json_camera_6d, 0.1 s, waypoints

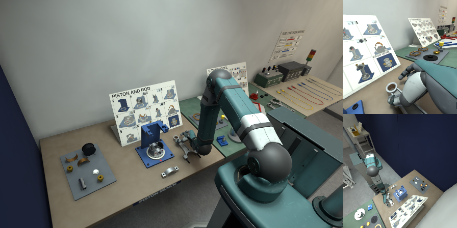R 50 142 1177, -74 23 63, 46 -52 72, 33, tips 15 14 125, 15 80 125, 6 44 75. Base. Camera 856, 10 -79 -61
{"arm": {"position": [0.050, 0.142, 1.177], "rotation": [-0.492, -0.824, -0.279, 0.460, -0.519, 0.721], "gripper": 0.033, "thumb": [0.015, 0.014, 0.125], "index": [0.015, 0.080, 0.125], "middle": [0.006, 0.044, 0.075]}, "base": [0.000, 0.000, 0.000]}

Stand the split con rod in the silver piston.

{"arm": {"position": [0.036, 0.145, 1.189], "rotation": [-0.488, -0.827, -0.280, 0.449, -0.512, 0.732], "gripper": 0.033, "thumb": [0.015, 0.013, 0.124], "index": [0.015, 0.080, 0.125], "middle": [0.006, 0.043, 0.074]}, "base": [0.000, 0.000, 0.000]}
